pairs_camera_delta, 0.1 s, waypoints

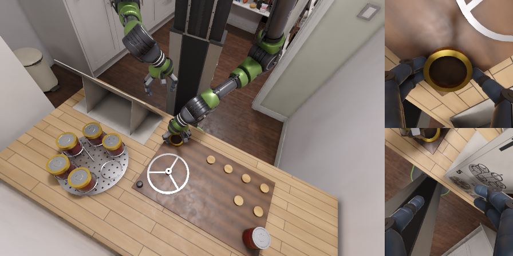R -133 -159 766, -15 54 83, -95 16 -28, 77, tips 0 -48 146, 12 46 147, -12 46 147. L -78 54 877, -15 54 83, -93 21 -30, 65, tips 0 41 145, 12 -41 146, -12 -41 146. Base. Camera 800, 15 -54 -83

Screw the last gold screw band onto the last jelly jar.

R: position x=+0 y=+0 z=+0 rotation rx=-0.1 ry=+0.3 rz=+0.4 grip=+1 thumb thumb_x=+0 thumb_y=-1 thumb_z=-1 index index_x=+0 index_y=+0 index_z=+0 middle middle_x=+0 middle_y=+0 middle_z=+0 | L: position x=+20 y=-23 z=-60 rotation rx=+0.9 ry=-2.8 rz=-4.5 grip=-14 thumb thumb_x=+0 thumb_y=-12 thumb_z=-2 index index_x=+0 index_y=+11 index_z=-1 middle middle_x=+0 middle_y=+12 middle_z=-1 | base forward=+1 left=+0 turn_left=+0.0
